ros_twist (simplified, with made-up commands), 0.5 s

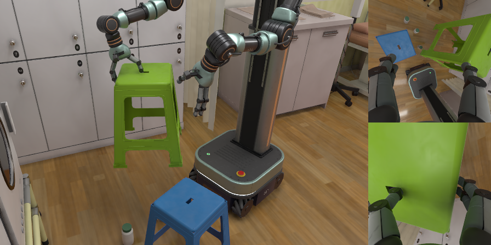R 573 -245 822, -23 20 -95, 71 -64 -30, 99, tips 0 -57 146, 12 60 147, -12 60 147. L 587 134 878, 7 -47 -88, -21 -87 44, 126, tips 0 75 145, 12 -74 147, -12 -74 147. Camera 1310 834 1391, -60 -60 -53, -72 70 3

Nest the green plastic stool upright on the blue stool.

right_twist: {linear: {x: 0.037, y: 0.208, z: 0.000}, angular: {x: -0.02, y: 0.00, z: -1.05}}
right_gripper: {position: 0.084}
right_thumb: {thumb_x: 0.000, thumb_y: 0.000, thumb_z: 0.000}
right_index: {index_x: 0.000, index_y: 0.000, index_z: 0.000}
right_middle: {middle_x: 0.000, middle_y: 0.000, middle_z: 0.000}
left_twist: {linear: {x: 0.025, y: -0.077, z: -0.012}, angular: {x: 0.31, y: 0.26, z: 0.30}}
left_gripper: {position: 0.126}
left_thumb: {thumb_x: 0.000, thumb_y: 0.000, thumb_z: 0.000}
left_index: {index_x: 0.000, index_y: 0.000, index_z: 0.000}
left_middle: {middle_x: 0.000, middle_y: 0.000, middle_z: 0.000}
